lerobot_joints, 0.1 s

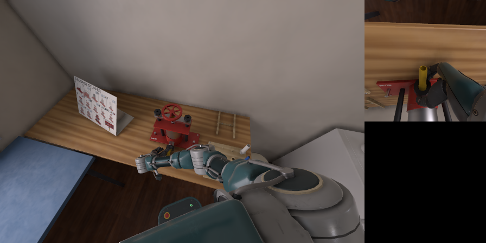R joints 32 2 -87 58 -2 -87 -26, 454 -51 41, 42 -88 -20, 21 31 -93, 49, tips 15 12 124, 23 76 125, 6 76 125, -10 40 66, -22 39 59. Torso joints 899. Base. Camera 121 -24 838, 53 -19 -83, -33 -94 0
{"j1.pos": 32.4, "j2.pos": 2.3, "j3.pos": -87.0, "j4.pos": 57.9, "j5.pos": -1.9, "j6.pos": -86.7, "j7.pos": -26.2, "grip.pos": 51, "thumb_x.pos": 15.0, "thumb_y.pos": 11.7, "thumb_z.pos": 124.5, "index_x.pos": 23.5, "index_y.pos": 75.7, "index_z.pos": 125.3, "middle_x.pos": 6.5, "middle_y.pos": 76.1, "middle_z.pos": 125.4, "ring_x.pos": -9.9, "ring_y.pos": 39.8, "ring_z.pos": 66.1, "little_x.pos": -21.5, "little_y.pos": 38.7, "little_z.pos": 59.4, "t1.pos": 898.6, "forward.pos": 0.0, "left.pos": 0.0, "turn_left.pos": 0.0}

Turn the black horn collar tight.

{"j1.pos": 31.6, "j2.pos": 6.2, "j3.pos": -86.5, "j4.pos": 64.2, "j5.pos": -4.4, "j6.pos": -84.7, "j7.pos": -21.4, "grip.pos": 33, "thumb_x.pos": 16.0, "thumb_y.pos": 22.7, "thumb_z.pos": 123.5, "index_x.pos": 23.5, "index_y.pos": 71.7, "index_z.pos": 125.3, "middle_x.pos": 6.5, "middle_y.pos": 72.1, "middle_z.pos": 124.4, "ring_x.pos": -9.9, "ring_y.pos": 40.8, "ring_z.pos": 64.1, "little_x.pos": -20.5, "little_y.pos": 39.7, "little_z.pos": 57.4, "t1.pos": 898.7, "forward.pos": 0.1, "left.pos": 0.1, "turn_left.pos": 0.0}
